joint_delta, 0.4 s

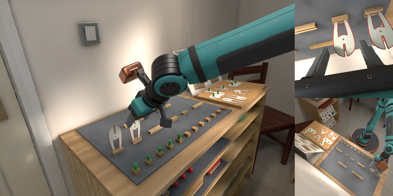R joints -46 -10 121 -33 38 52, 526 372 105, 62 15 -77, -25 97 -1, 63. Base. Camera 47 574 377, 83 -43 -35, -48 -88 -6

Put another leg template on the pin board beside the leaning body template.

R510519505488471511500 B500500500
